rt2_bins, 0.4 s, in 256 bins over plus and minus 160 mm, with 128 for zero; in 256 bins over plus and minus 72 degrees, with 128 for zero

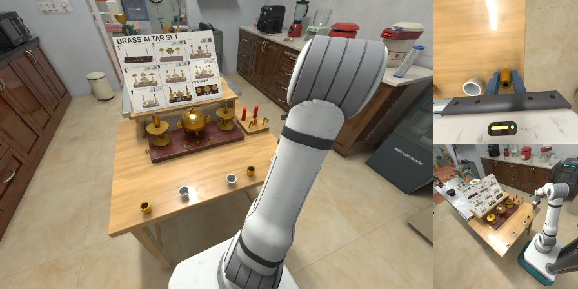R 341 -357 17, 0 0 -100, -3 -100 0, 28. Base. Head -23 43. Camera 0 117 550, 67 -29 -68, -39 -92 0

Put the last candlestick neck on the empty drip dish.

0 139 134 153 128 128 128 255 128 128 128 128 128
